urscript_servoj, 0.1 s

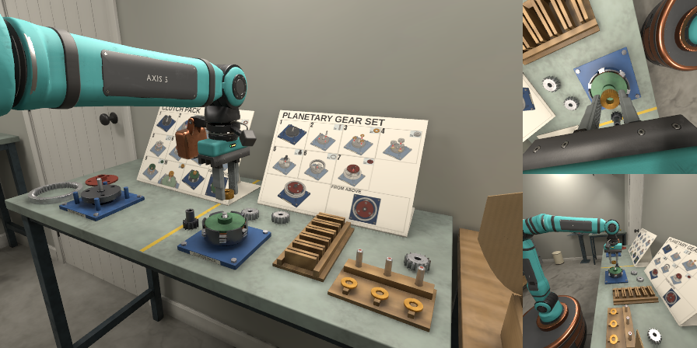R joints 2 -1 97 -1 83 -82, 653 -21 139, 0 -1 -100, -99 16 0, 31. Camera 104 -405 406, 83 45 -32, 47 -88 -1
servoj([0.0316, -0.0091, 1.6982, -0.0117, 1.4499, -1.4395])
rq_move(183)

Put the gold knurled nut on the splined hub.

servoj([0.0089, 0.0081, 1.7369, 0.0010, 1.3918, -1.5367])
rq_move(209)
